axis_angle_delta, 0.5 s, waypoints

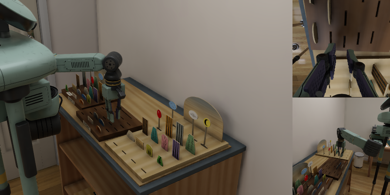R 585 67 104, 0 0 -100, 98 -19 0, 22. Base. Camera -196 -957 784, 62 66 -42, 73 -68 1

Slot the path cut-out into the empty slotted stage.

position: 1.1 -8.9 -0.5; rotation: -0.14 0.07 0.99 1.2; gripper: 2.4
base: 0.0 0.0 0.0
